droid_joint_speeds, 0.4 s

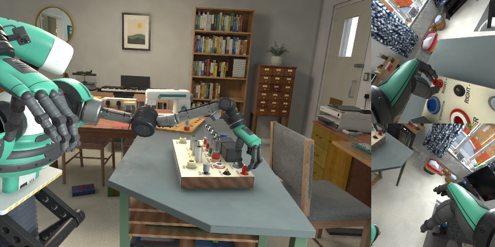R joints 136 92 -72 128 -79 103 -143, 344 -328 285, 1 0 -100, 100 0 1, 96, tips 15 -12 123, 21 106 124, 4 106 125, -13 107 122, -28 104 102. L joints 83 15 -30 46 49 -77 -20, 734 170 77, -1 -1 -100, -85 52 0, 17, tips 16 -29 124, 24 -61 125, 6 -61 125, -10 -41 59, -22 -40 54. Torso joints 200. Base. Camera 643 -729 433, -13 96 -24, 99 15 5

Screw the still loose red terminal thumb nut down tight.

[0.00, 0.00, 0.00, 0.00, 0.00, 0.00, 0.00, 0.00, 0.000, 0.000, 0.000, 0.000, 0.000, 0.000, 0.000, 0.000, 0.000, 0.000, 0.000, 0.000, 0.000, 0.000, 0.000, -0.10, -0.10, -0.29, 0.42, -1.16, -0.33, 2.28, 0.79, 0.000, -0.005, 0.001, 0.000, -0.001, 0.001, 0.000, 0.000, 0.001, 0.000, 0.003, 0.017, 0.001, 0.003, 0.012, 0.000, 0.000, 0.000, 0.000]
